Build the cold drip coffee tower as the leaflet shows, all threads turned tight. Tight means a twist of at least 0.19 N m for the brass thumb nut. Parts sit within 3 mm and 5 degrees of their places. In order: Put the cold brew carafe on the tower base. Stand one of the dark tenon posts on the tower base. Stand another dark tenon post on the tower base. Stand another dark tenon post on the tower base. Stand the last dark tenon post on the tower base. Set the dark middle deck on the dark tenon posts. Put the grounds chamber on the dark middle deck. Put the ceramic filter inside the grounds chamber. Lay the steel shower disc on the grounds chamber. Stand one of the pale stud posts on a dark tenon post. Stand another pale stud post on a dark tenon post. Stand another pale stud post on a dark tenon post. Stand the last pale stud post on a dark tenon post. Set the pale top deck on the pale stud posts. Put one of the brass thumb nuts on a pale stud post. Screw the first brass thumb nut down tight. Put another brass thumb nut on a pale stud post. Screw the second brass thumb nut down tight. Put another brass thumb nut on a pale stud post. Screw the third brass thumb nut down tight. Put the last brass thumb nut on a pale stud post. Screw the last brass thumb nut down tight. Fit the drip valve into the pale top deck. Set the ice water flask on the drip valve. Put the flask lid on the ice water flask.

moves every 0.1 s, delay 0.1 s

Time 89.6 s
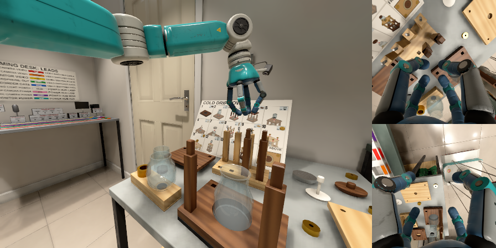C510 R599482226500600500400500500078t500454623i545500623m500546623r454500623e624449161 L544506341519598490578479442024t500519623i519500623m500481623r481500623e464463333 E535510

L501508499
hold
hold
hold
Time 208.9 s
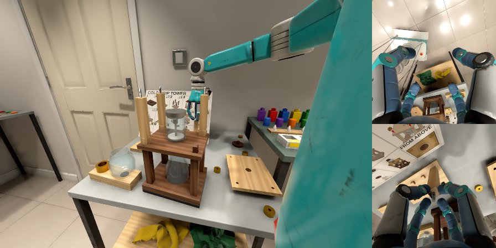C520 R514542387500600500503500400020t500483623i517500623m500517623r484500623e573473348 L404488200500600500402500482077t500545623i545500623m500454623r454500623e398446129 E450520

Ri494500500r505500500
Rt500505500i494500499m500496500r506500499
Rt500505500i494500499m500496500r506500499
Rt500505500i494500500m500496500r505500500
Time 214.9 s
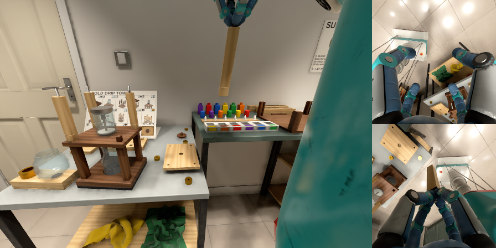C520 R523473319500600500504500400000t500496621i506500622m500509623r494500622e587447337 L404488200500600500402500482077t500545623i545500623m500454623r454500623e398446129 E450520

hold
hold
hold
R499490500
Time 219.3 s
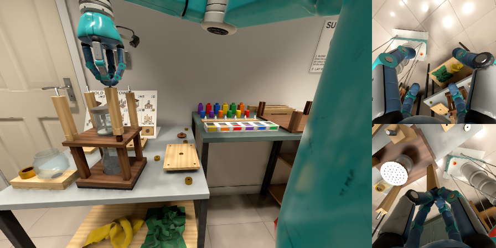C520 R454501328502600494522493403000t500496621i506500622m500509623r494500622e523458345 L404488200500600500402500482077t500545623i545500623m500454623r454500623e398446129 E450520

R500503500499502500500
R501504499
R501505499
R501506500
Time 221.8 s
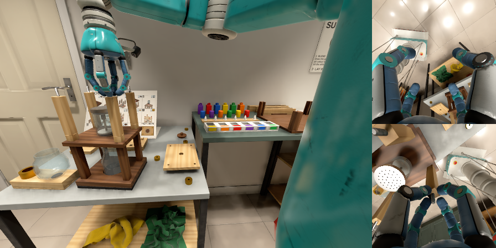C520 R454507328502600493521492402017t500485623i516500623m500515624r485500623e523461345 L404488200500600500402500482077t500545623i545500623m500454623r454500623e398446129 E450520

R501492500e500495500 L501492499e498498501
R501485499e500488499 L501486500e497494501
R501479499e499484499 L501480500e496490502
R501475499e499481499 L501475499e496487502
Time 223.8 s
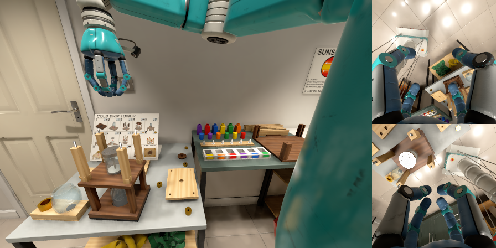C520 R454507328502600493521492402017t500485623i516500623m500515624r485500623e523464344 L404488200500600500402500482077t500545623i545500623m500454623r454500623e394455132 E450520

hold
hold
hold
Rt500497501i504500502m500503500r496500502
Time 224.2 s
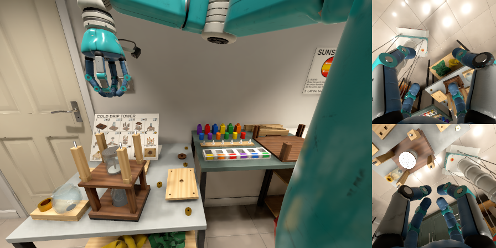C520 R454507328502600493521492402017t500485623i516500623m500515624r485500623e523463344 L404489200500600500402500482077t500545623i545500623m500454623r454500623e394456132 E450520

Rt500483505i517500505m500516504r483500505
Rt500463505i550500502m500537504r449500502
Rt500451500i567500491m500550500r433500491
Rt500461496i559500485m500544496r436500481
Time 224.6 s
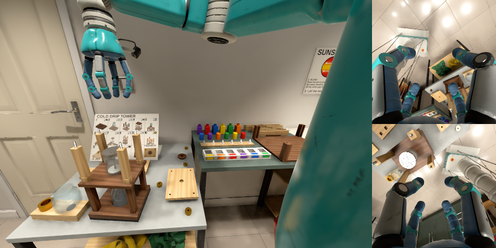C520 R454507328502600493521492402062t500461629i543500629m500537628r457500629e523463344 L404489200500600500402500482077t500545623i545500623m500454623r454500623e394456132 E450520

Rt500475495
Rt500489497
Ri510500493r493500494
Ri507500494
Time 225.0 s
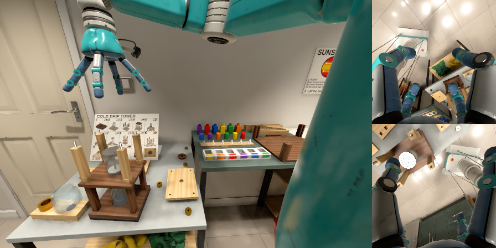C520 R454507328502600493521492402126t500428624i590500614m500572624r406500611e523463344 L404489200500600500402500482077t500545623i545500623m500454623r454500623e394456132 E450520

R501494500t500508500m500492500
R502487502t500512500m500488500
R505491505500502500500t500511499
R510507510500504500500t500509499m500491499
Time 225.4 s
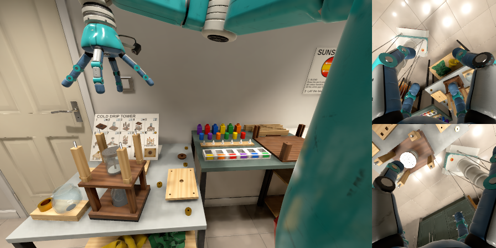C520 R454504329502600493520492402113t500437624i595500609m500563624r405500610e523462344 L404489200500600500402500482077t500545623i545500623m500454623r454500623e394456132 E450520

R513521514500511499500t500506499m500490499
R514527515501523499500t500505500m500489500
R515532515501532499500t500505500m500488500
R518540518502536499500t500506500m500488500
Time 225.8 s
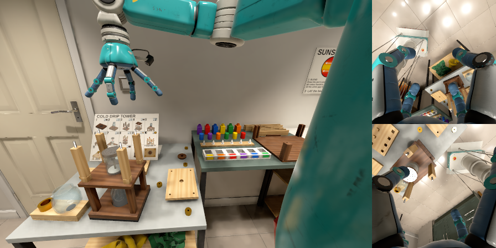C520 R459514335502600493496493400094t500445623i596500609m500552623r405500610e529465347 L404489200500600500402500482077t500545623i545500623m500454623r454500623e394456132 E450520

R521546520502535499500t500507500m500489500
R522548521501534499500t500508500m500495500
R522549522501533499500t500508500m500496500
R522550523502533499500t500508500
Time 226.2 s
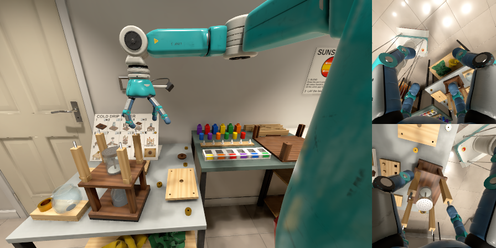C520 R468534344500600495446496416075t500453623i596500609m500541623r405500610e539473349 L404489200500600500402500482077t500545623i545500623m500454623r454500623e394456132 E450520

R522549522502533500500t500501500m500497500
R522549522501534500500t500507499i498500502m500484497r500500499
R520548520501534499500t500503500i501500500m500499500r499500499
R518545518502535499500t500511498i499500501m500487497r500500499
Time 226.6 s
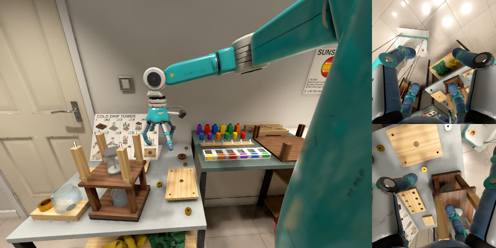C520 R477556354500600497412498452060t500460623i595500609m500533622r406500610e546482350 L404489200500600500402500482077t500545623i545500623m500454623r454500623e394456132 E450520

R516543516502532499500t500500501i501500499m500507501r497500497
R515543514501525500500
R512544512501515500500t500496501i503500497r497500497
R509545509501506500500
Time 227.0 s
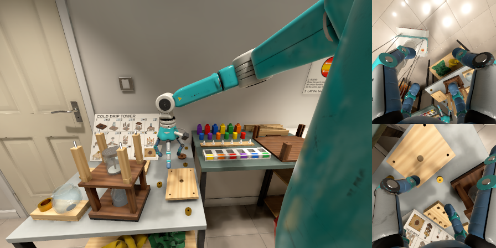C520 R484576360500600499400500492061t500462623i594500611m500536623r407500612e549492349 L404489200500600500402500482077t500545623i545500623m500454623r454500623e394456132 E450520

R506543505
R503537502
R501528500r495500495
R501519500
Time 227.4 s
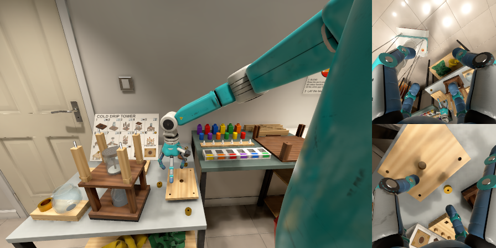C520 R486594362500600499400500494064t500461623i594500610m500539623r408500612e546502345 L404489200500600500402500482077t500545623i545500623m500454623r454500623e394456132 E450520

R501511499
Rr497500497
Rr497500497
R500499500
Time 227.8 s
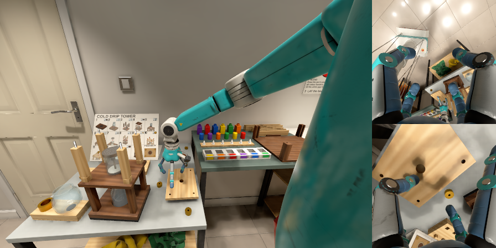C520 R486598362500600500400500494064t500461623i594500610m500539623r407500611e544506344 L404489200500600500402500482077t500545623i545500623m500454623r454500623e394456132 E450520

hold
hold
hold
R501508499
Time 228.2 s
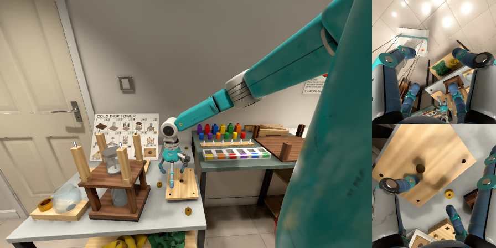C520 R486598362500600500400500494064t500461623i594500610m500539623r407500612e544506344 L404489200500600500402500482077t500545623i545500623m500454623r454500623e394456132 E450520

R501518499
R501526499
R501528499
R501523499
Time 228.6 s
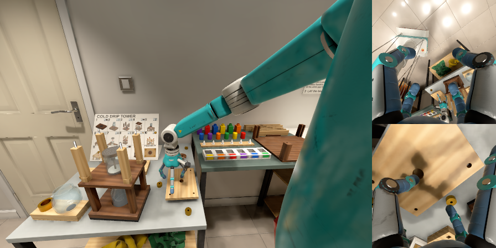C520 R486607362500600500400500494064t500461623i594500610m500539623r407500612e542511341 L404489200500600500402500482077t500545623i545500623m500454623r454500623e394456132 E450520

R501515499
R500506499
R500501500
hold
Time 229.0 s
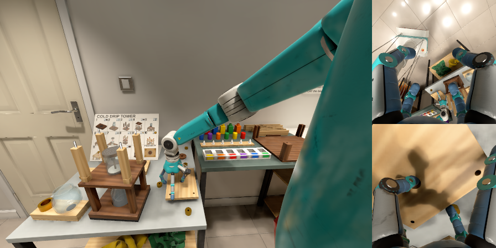C520 R486613362500600500400500494064t500461623i594500610m500539623r407500612e539516338 L404489200500600500402500482077t500545623i545500623m500454623r454500623e394456132 E450520

hold
Rt500504500i502500498m500496500
Rt500505500m500495500
Rt500505500m500495500
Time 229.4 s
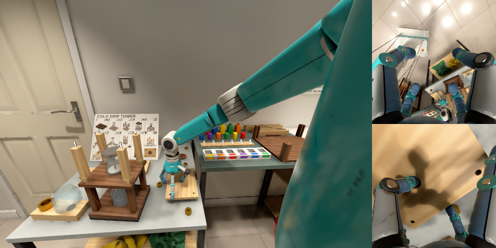C520 R486613362500600500400500494061t500463623i594500610m500537623r407500612e538516338 L404489200500600500402500482077t500545623i545500623m500454623r454500623e394456132 E450520

Rt500505500m500495500
Rt500510497i502500498m500486496r497500498
Rt500523491i499500500m500467486r499500499
R501497499t500533483i497500503m500455472r502500502
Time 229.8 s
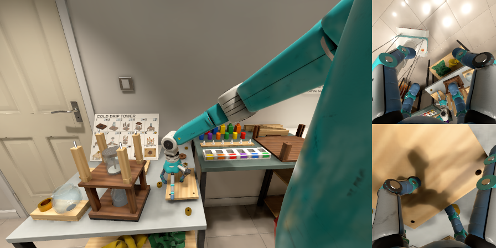C520 R486613362500600500400500494054t500467623i593500611m500534623r407500611e538516338 L404489200500600500402500482077t500545623i545500623m500454623r454500623e394456132 E450520

R500488499t500530485i495500504m500458476r505500504
R498478502i496500503m500460478r505500504
R487472509t500528487i496500503m500462480r505500504
R478469514t500526488i495500503m500463482r505500504
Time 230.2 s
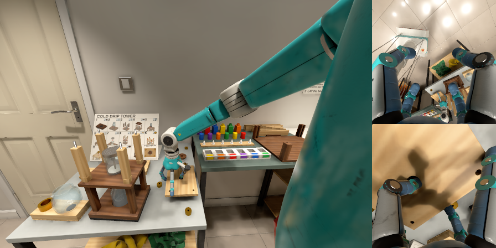C520 R485608363500600500400500494052t500468623i590500614m500533622r409500613e540513340 L404488200500600500402500482077t500545623i545500623m500454623r454500623e394456132 E450520

R477458514t500526489m500464483
R484447511t500525489m500465483r506500504
R493439505i494500504
R499436501t500524490m500466484e513462515
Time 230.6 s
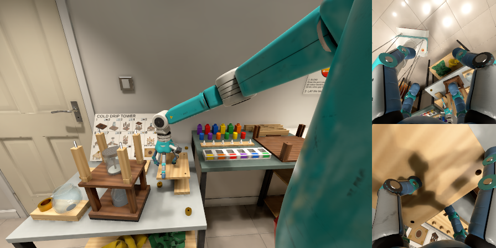C520 R477589368500600500400500494052t500468623i589500614m500533623r410500614e536505343 L404489200500600500402500482077t500545623i545500623m500454623r454500623e394456132 E450520

R501435500r506500504
R500434499
R500434499
R499435498499499499500
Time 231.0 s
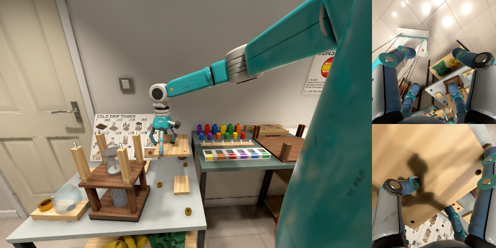C520 R477562368500600500400500494052t500468623i589500614m500533623r411500614e543489349 L404489200500600500402500482077t500545623i545500623m500454623r454500623e394456132 E450520

R493441493499494499500
R486449486500487500500
R476461477500476500500
R469473470500466499500
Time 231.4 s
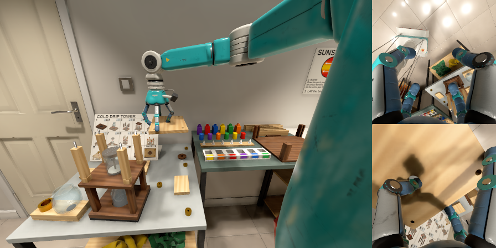C520 R472539365500600500402500481052t500468623i589500614m500533623r411500614e543478350 L404489200500600500402500482077t500545623i545500623m500454623r454500623e394456132 E450520

R465480466500462499500
R464482466500461500500
R463483465500461500500
R463483465500462500500
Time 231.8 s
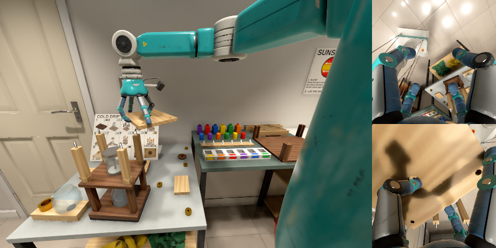C520 R457531351501600499428500431052t500468623i589500614m500533623r411500614e531475347 L404489200500600500402500482077t500545623i545500623m500454623r454500623e394456132 E450520

R464483466501462500500
R466484468501462500500
R472492472500467500500
R478501477500475500500
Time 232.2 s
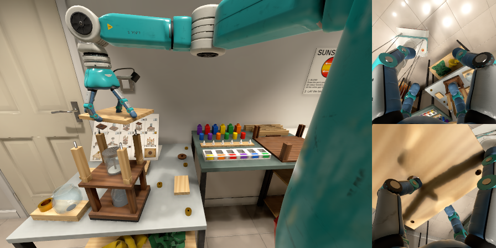C520 R441525337501600500476500403052t500468623i589500614m500533623r411500614e515472341 L404489200500600500402500482077t500545623i545500623m500454623r454500623e394456132 E450520

R487515486501486500500
R494524494
R499523498
R500515499
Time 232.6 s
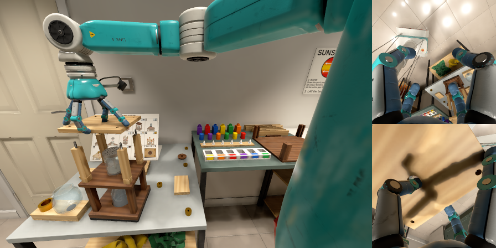C520 R436533332502600500494500400052t500468623i589500615m500533623r411500614e508476337 L404489200500600500402500482077t500545623i545500623m500454623r454500623e394456132 E450520

R501506499
hold
hold
hold
hold
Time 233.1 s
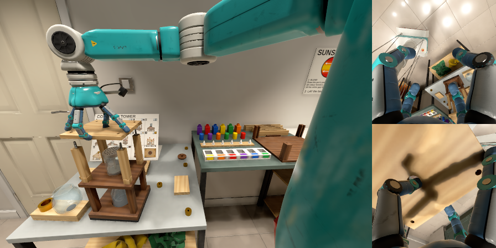C520 R436536332501600500494500400052t500468623i589500615m500533623r411500614e507478337 L404489200500600500402500482077t500545623i545500623m500454623r454500623e394456132 E450520

R500501499
R500504499500499501500
R501505500
R501505500501499501500
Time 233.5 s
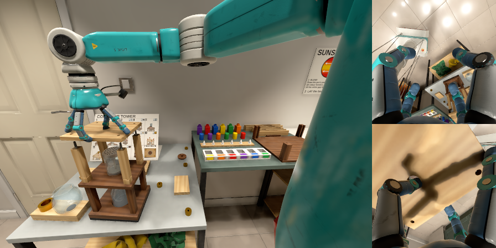C520 R436537332501600500494500400052t500468623i589500615m500533623r411500614e508479337 L404489200500600500402500482077t500545623i545500623m500454623r454500623e394456132 E450520

R501505499
R501504499
R501504499
R500505499
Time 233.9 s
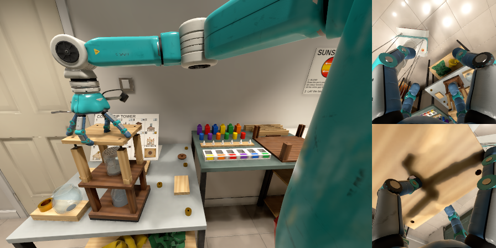C520 R436540332500600501495501400052t500468623i589500615m500533623r411500614e508480337 L404489200500600500402500482077t500545623i545500623m500454623r454500623e394456132 E450520

R500507499
R501508500
R501508500
R501505499
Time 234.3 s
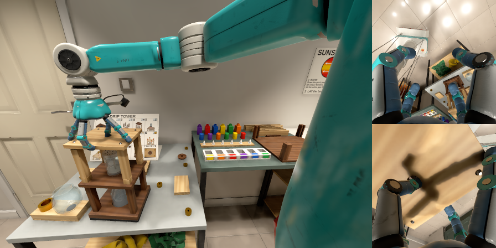C520 R436544332500600501495501400052t500468623i589500615m500533623r411500614e508482337 L404489200500600500402500482077t500545623i545500623m500454623r454500623e394456132 E450520

R501502499
hold
hold
hold
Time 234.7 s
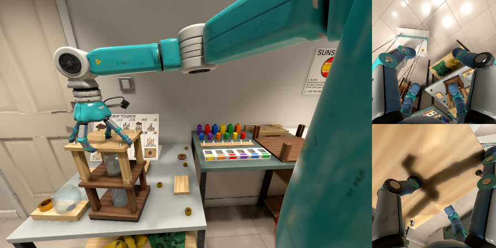C520 R436545332500600501495501400052t500468623i589500614m500533623r411500615e507483336 L404489200500600500402500482077t500545623i545500623m500454623r454500623e394456132 E450520

Rt500512496i497500502m500482494r503500502
Rt500499500i500500501m500499500r501500500
Rt500499500m500501500r501500500
Rt500498500m500503500r500500501
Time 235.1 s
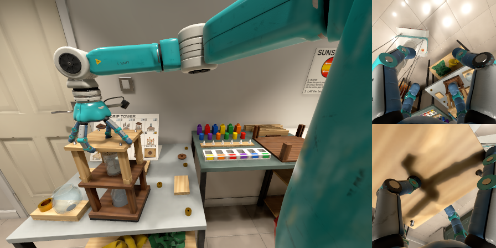C520 R436545332500600501495501400055t500466623i591500613m500534623r411500614e507483336 L404489200500600500402500482077t500545623i545500623m500454623r454500623e394456132 E450520

Rt500497500m500503500r501500501
Ri498500502
Ri497500502
R500500500
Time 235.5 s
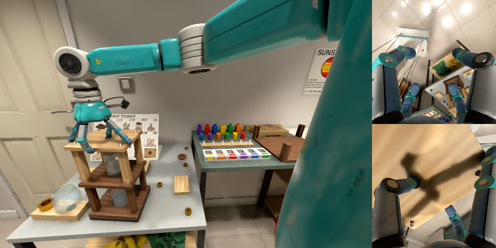C520 R436545332500600501495501400061t500463623i590500614m500537623r410500614e508483336 L404489200500600500402500482077t500545623i545500623m500454623r454500623e394456132 E450520

R500498500i499500500
R500495499
R500491499i499500501r502500502
R501487500r501500501
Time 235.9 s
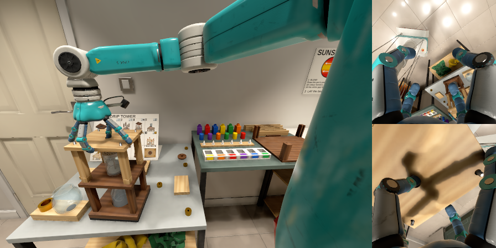C520 R436544332500600501495501400061t500463623i589500614m500537623r411500614e508483336 L404489200500600500402500482077t500545623i545500623m500454623r454500623e394456132 E450520

R501485500i503500498r497500497
R500484499t500499500i504500496m500501500r495500496
R500487499r496500497
R501493499r496500497
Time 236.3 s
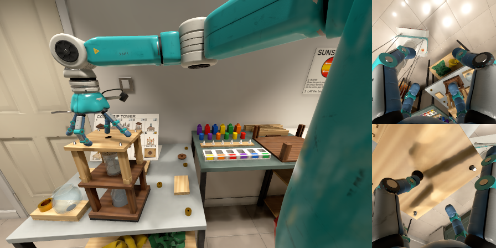C520 R436539332500600501495501400062t500462623i591500613m500538623r410500614e508480337 L404489200500600500402500482077t500545623i545500623m500454623r454500623e394456132 E450520

Rr497500497
Rr497500497
Rr497500497
Rt500498501i503500498m500502501r497500498
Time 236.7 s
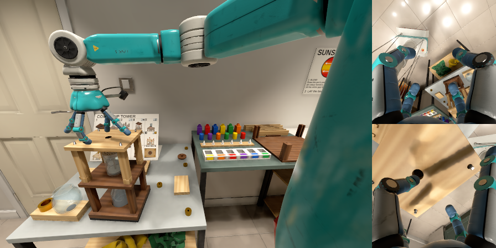C520 R436538332500600501495501400063t500462623i590500613m500538623r408500612e508479337 L404489200500600500402500482077t500545623i545500623m500454623r454500623e394456132 E450520

Rt500490503i498500502m500510503r502500502
Rt500481503i490500506m500522503r511500507
Rt500472500i483500510m500529500r518500511
Rt500475497i484500508m500526497r517500509
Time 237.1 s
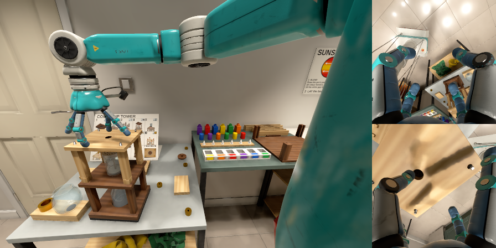C520 R436538332500600501495501400090t500449626i586500617m500552626r413500616e508479337 L404489200500600500402500482077t500545623i545500623m500454623r454500623e394456132 E450520

Rm500516497
hold
hold
Rt500499500
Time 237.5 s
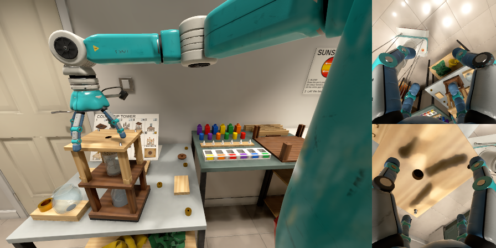C520 R436538332500600501495501400126t500428623i573500623m500573623r426500623e508479337 L404489200500600500402500482077t500545623i545500623m500454623r454500623e394456132 E450520

hold
R501493499t500510500i491500500m500491500r509500500
R501483499t500513500i487500500m500488500r513500500
R507476500i488500500m500489499r512500500
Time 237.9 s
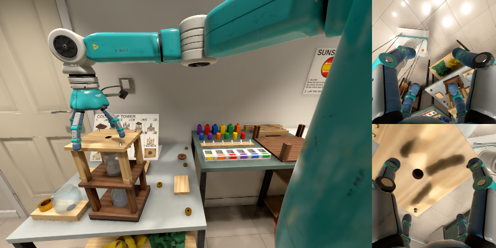C520 R436536332500600501495501400122t500433624i568500623m500568624r432500623e508479337 L404489200500600500402500482077t500545623i545500623m500454623r454500623e394456132 E450520

R520476500t500508500i489500500m500490499r511500500
R528482499499492500500t500506500i488500500m500489500r512500500
R527492499499476500500t500505500i488500500m500488500r512500500
R525501500500465499500t500505500i489500500m500488500r512500500
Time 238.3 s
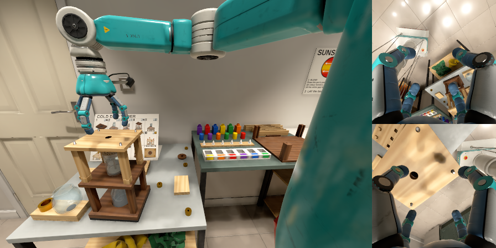C520 R444528332499600500504500400097t500444623i553500623m500555623r446500623e514474341 L404489200500600500402500482077t500545623i545500623m500454623r454500623e394456132 E450520

R525504500500461499500t500506500i488500500m500489500r512500500
R528505500500461500500t500507500i488500500m500488500r512500500
R531506500500461500500t500508500i488500500m500488500r512500500
R534507499500461500500t500509500i488500500m500488500r512500500
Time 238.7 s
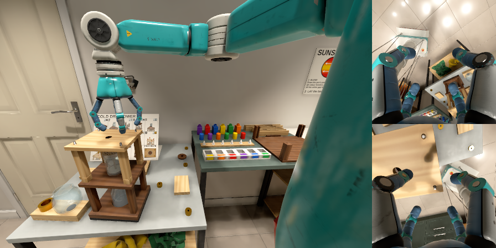C520 R456531332500600500558500418077t500451623i540500623m500541623r460500623e525475346 L404489200500600500402500482077t500545623i545500623m500454623r454500623e394456132 E450520

R536509499500460500500t500509500i488500500m500488500r512500500
R537510500500460500500t500512500i494500500m500495500r505500500
R538510500500460500500t500512500i495500500m500494500r505500500
R538511500500461500500t500512500
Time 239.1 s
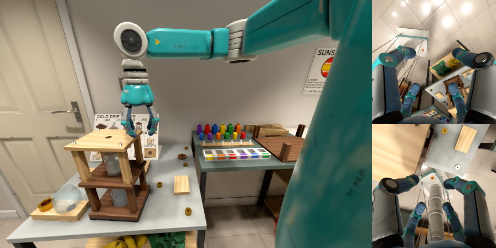C520 R471535332500600500593500464054t500463623i529500623m500530623r471500623e539475349 L404489200500600500402500482077t500545623i545500623m500454623r454500623e394456132 E450520

R537512499500461500500t500508498i486500496m500485496r515500496e533497503
R534513499500460499500t500503500i499500500m500498500r501500500e529496501
R531514500500460499500t500508497i489500496m500489496r511500496
R528517500500460500500t500501500i505500501m500505501r495500501
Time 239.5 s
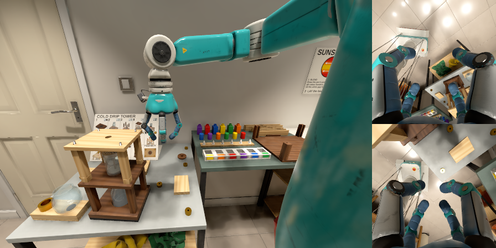C520 R486540331500600500597500522036t500472623i522500622m500522622r478500622e553474350 L404489200500600500402500482077t500545623i545500623m500454623r454500623e394456132 E450520

R525519500500460500500t500500501i505500501
R525527500501467500500m500507502r493500502
R527540500500479500500
R525552500500489500500
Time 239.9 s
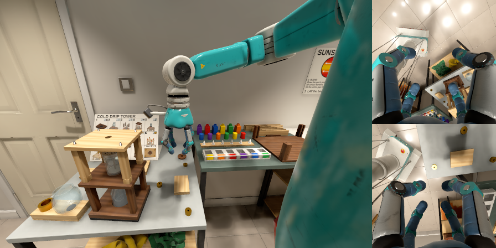C520 R497551331500600500574500568039t500474623i526500623m500526623r474500623e563476350 L404489200500600500402500482077t500545623i545500623m500454623r454500623e394456132 E450520

R517559500
R508562499e495531498
R503563499
R501559500
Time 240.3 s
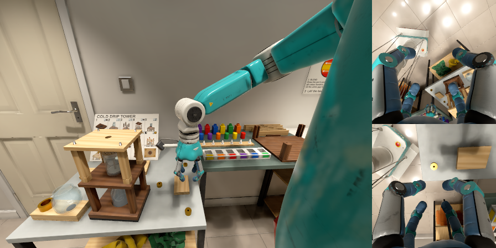C520 R503577331500600500569500572040t500473623i527500623m500527623r473500623e565487348 L404489200500600500402500482077t500545623i545500623m500454623r454500623e394456132 E450520

R501554500
R501546500
R500536499
R500526499
